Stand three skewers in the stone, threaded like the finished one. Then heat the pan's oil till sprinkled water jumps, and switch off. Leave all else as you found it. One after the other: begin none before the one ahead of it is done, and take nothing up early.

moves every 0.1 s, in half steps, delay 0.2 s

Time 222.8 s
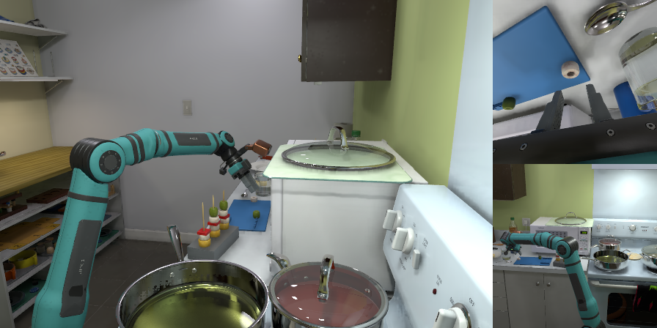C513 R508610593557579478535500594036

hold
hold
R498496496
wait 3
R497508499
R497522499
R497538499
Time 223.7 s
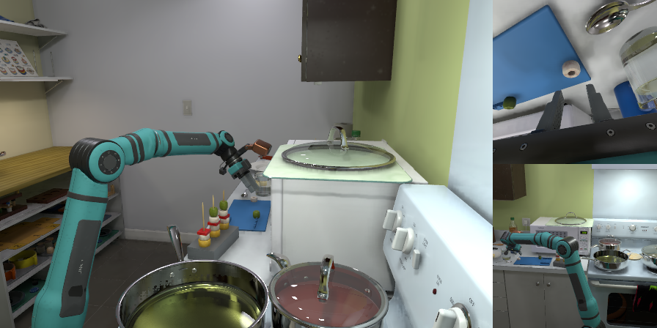C513 R507610592557579478535500594036

R497544499
R497538499
R497528499
R497512499
hold
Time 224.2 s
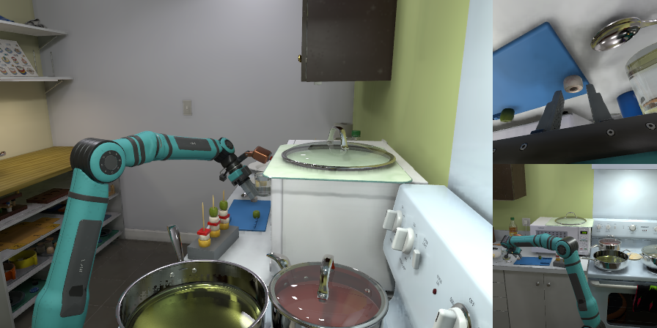C513 R507618593557579478535500594036

hold
hold
R499496498499500498491
hold
hold
hold
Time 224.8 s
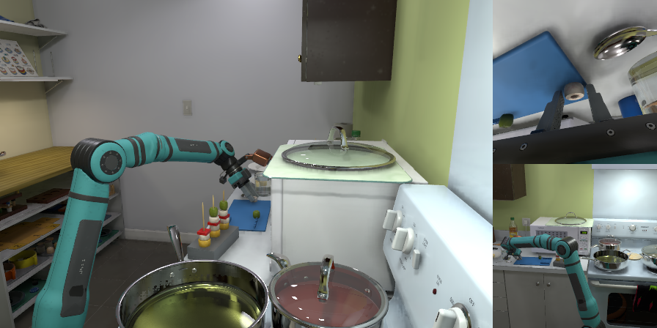C513 R507620593557579478535500594029

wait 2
R497486497
R497470497
R496446491
R491428480
R483422453
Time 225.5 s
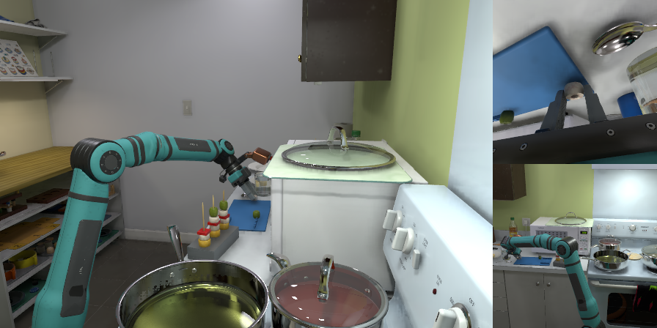C513 R507616592558579478535500594028

R473424424
R467428401
R464432394
R463434392
R463436392
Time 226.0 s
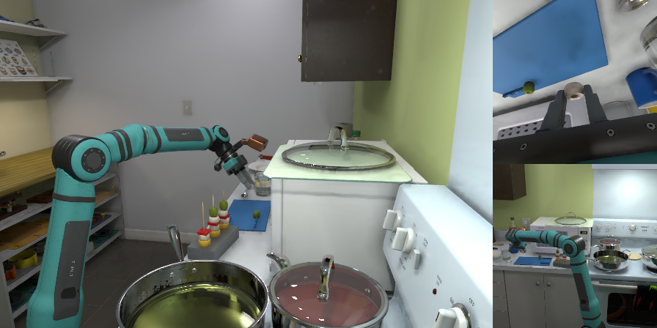C513 R502600576558579478535500594028

R462438390
R463440387
R460444386
R461448384
R459454383500500500500
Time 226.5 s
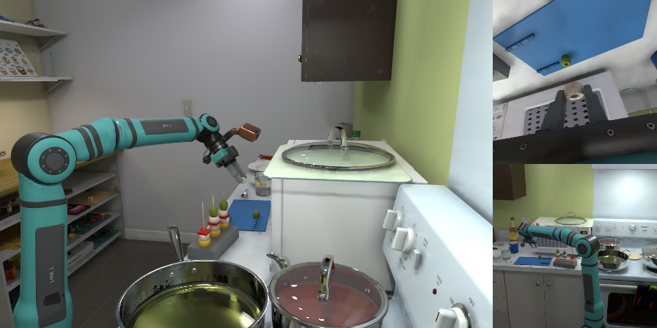C513 R494587552558579478535500594028

R459460383
R460464380
R459470378
R458476376
R456480377
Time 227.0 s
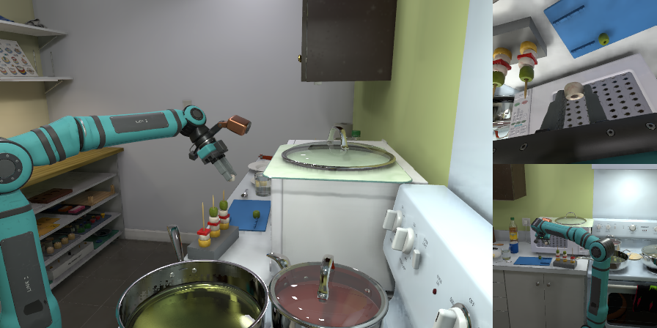C513 R486578526558579479535500594028

R456484377
R456484377
R461486382
R462488390
R466494404
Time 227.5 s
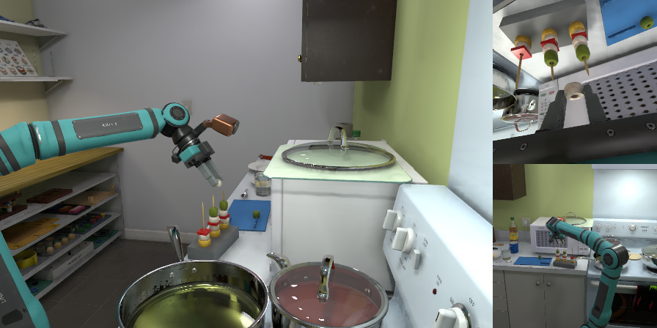C513 R478575501558579479535500594028

R470498417
R477502438
R485502456
R489500476
hold
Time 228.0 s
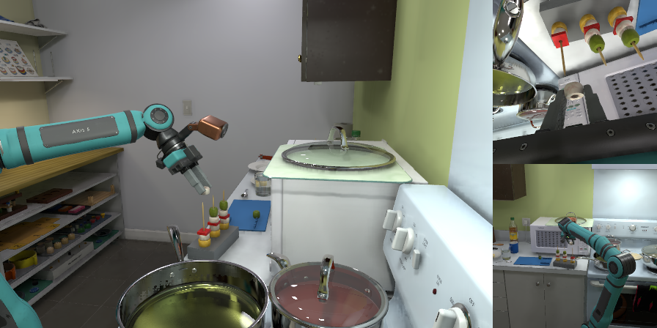C513 R471575481558579479535500594028

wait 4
R498498501
R499498503
hold
hold
hold
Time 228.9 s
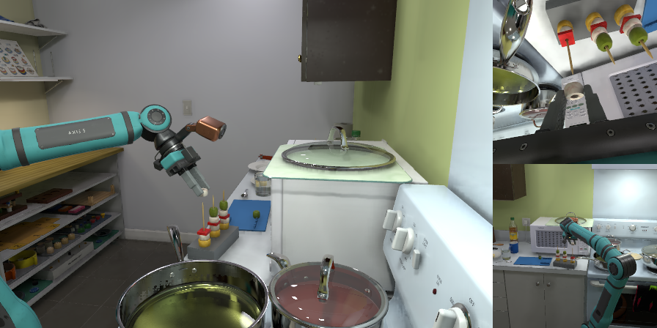C513 R471575480558579478535500594028

R496508502
R496518502
R496526502
R498526501
R498524501
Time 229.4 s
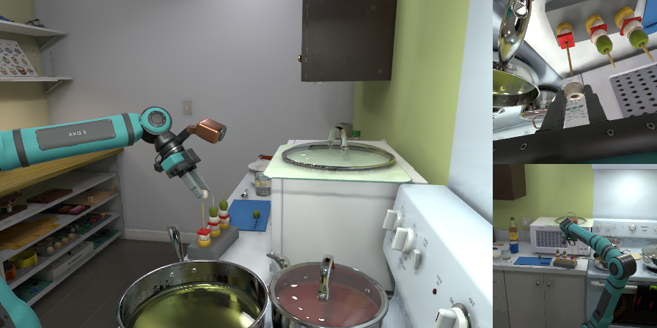C513 R471577480558579478535500594028

R498524501
R496530502
R498544501
R498558501
R498566501
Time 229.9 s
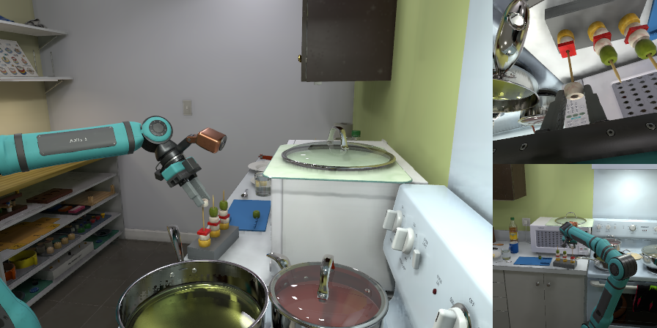C513 R471584480558579478535500594028

R497566499
R497560499
R497544499
R498528501
R498514501
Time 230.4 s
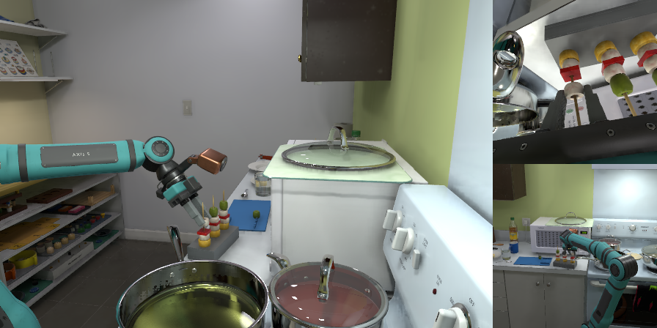C513 R471599480558579478535500594028

R498504501
hold
hold
R498498501500500500507
hold
hold
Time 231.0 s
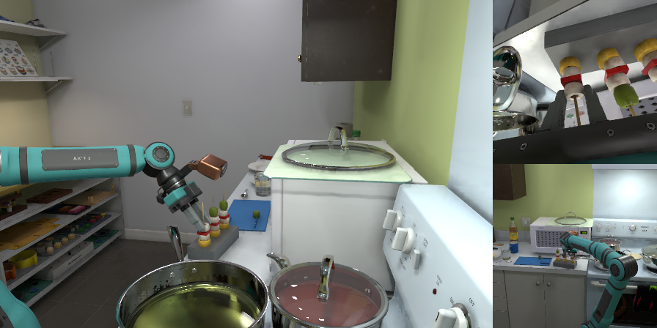C513 R471601480558579478535500594028

hold
R498496501
R498486501
R497470499
R497444499
R497420499
R498398501
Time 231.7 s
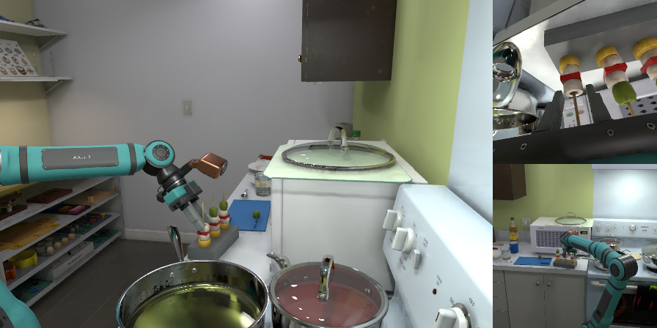C513 R471598480558579478535500594035

R502390505500502500500
R516406530500510500500
R533432560500518500500
R551464589500526500500
R559482603500530500500
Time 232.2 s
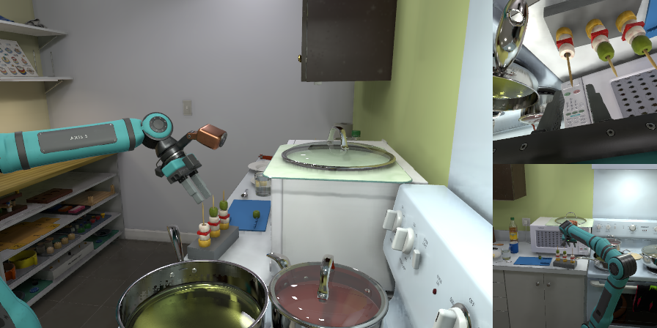C513 R472577483557579477538500593035

R561498608500532500500
R561506608500532500500
R559520607500532500500
R557532604500532500500
R555550598500530500500
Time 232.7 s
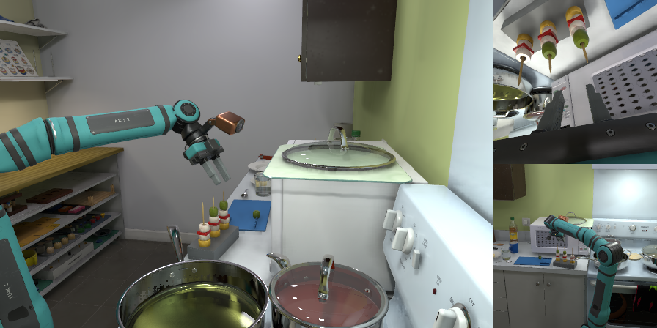C513 R484574503551579466556500583035

R551562591500528500500
R546576585500526500500
R543582582500524500500
R542586580500524500500
R541584578500524500500
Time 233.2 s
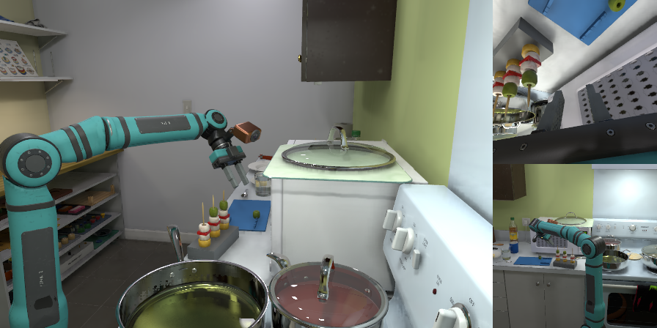C513 R496586525541579455574500567035

R539580573500522500500
R535570565500520500500
R526552548500514500500
R516534532500510500500
R506516513
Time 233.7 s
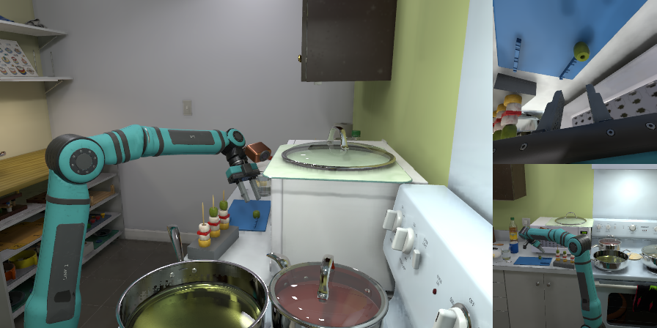C513 R506606544532579447586500552035

hold
hold
hold
hold
hold
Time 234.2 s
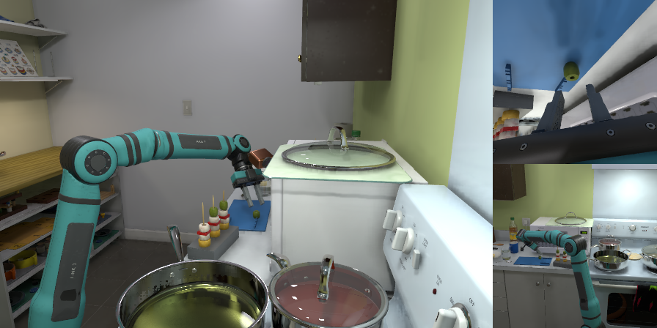C513 R508610547530579446587500549035

hold
R498496496
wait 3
R497508499
R497522499
R497538499
R499544498
R499538498
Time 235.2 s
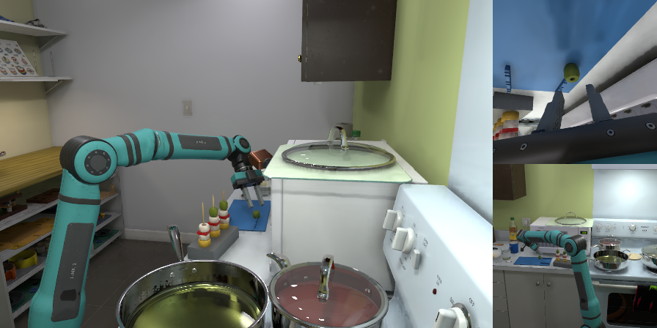C513 R508612547530579446587500549035

R499528498
hold
R497504499
hold
hold
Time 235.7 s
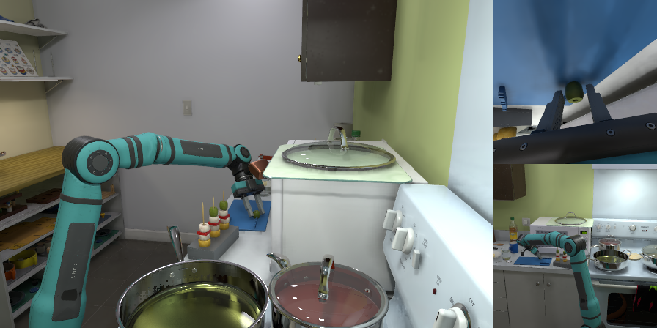C513 R508619547530579446587500549035

hold
R499496498500500500487
hold
hold
hold
hold
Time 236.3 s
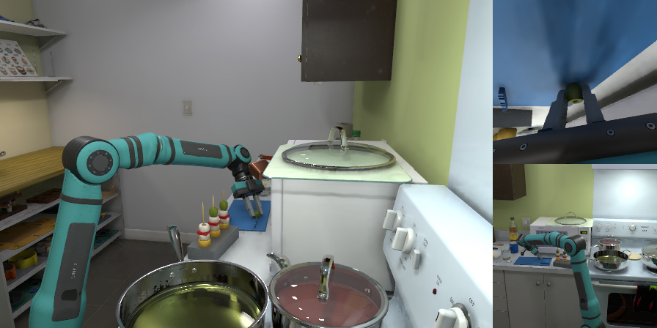C513 R508620547530579446587500549023

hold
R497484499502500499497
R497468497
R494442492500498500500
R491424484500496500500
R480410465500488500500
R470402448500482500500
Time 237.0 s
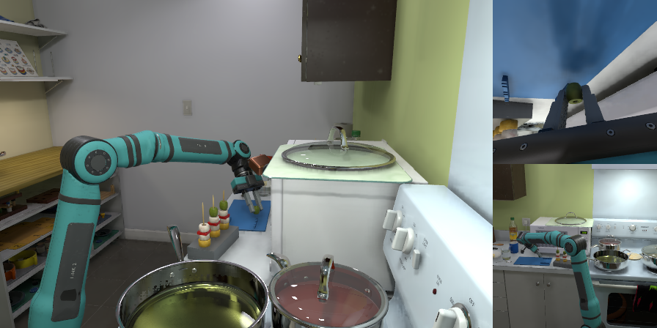C513 R508613546531579447587500550023

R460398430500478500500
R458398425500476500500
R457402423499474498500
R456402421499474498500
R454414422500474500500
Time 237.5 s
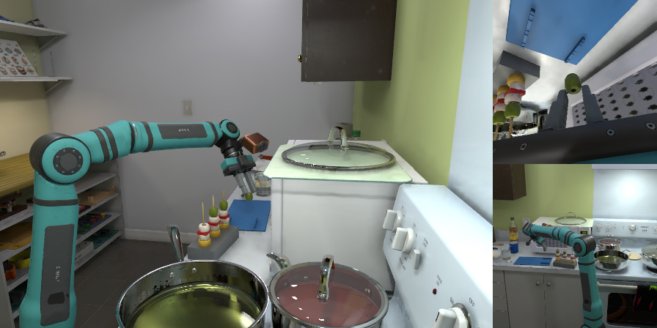C513 R500590532539579453577500564020

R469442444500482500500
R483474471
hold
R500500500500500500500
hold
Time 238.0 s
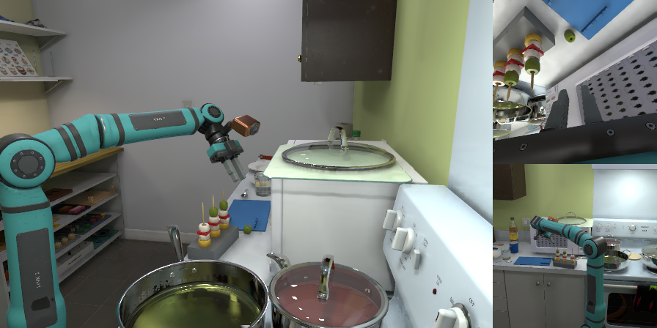C513 R495579522544579458569500573020

hold
R498500496500504500512
R498504496502508499500
R499514494503518501500
R501520493504526500500
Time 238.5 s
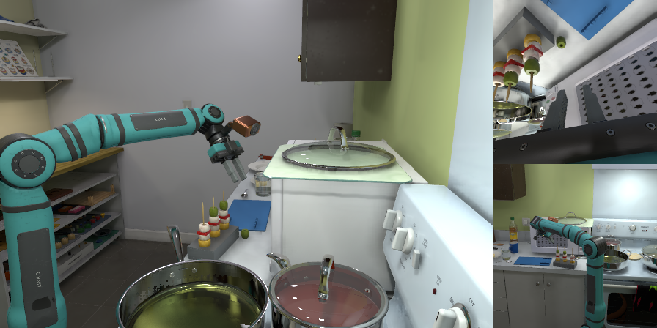C513 R495579521544579457570500571032

R502528490507534501500
R504530489507538501500
R503530488507542501500
R504532489507542501500
R502532490507542501500
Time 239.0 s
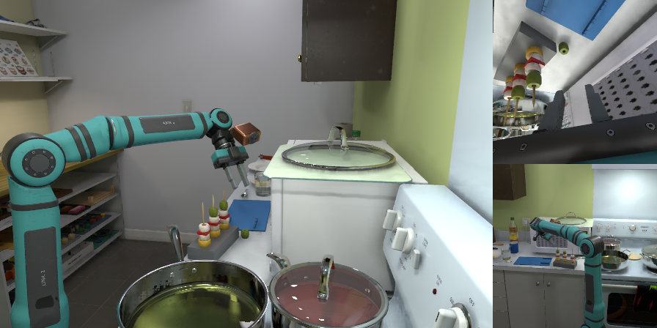C513 R496586520531581451586498551032

R502532490509542500500
R502532490507542501500
R502532490507540501500
R502532490508540503500
R503532492508540503500
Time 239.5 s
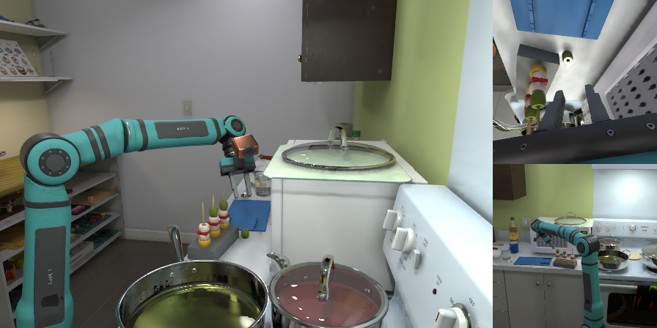C513 R497593518516584449597496524032

R503532492508542503500
R502532495507542501500
R503532492507542501500
R503532492509540500500
R504532494509540500500
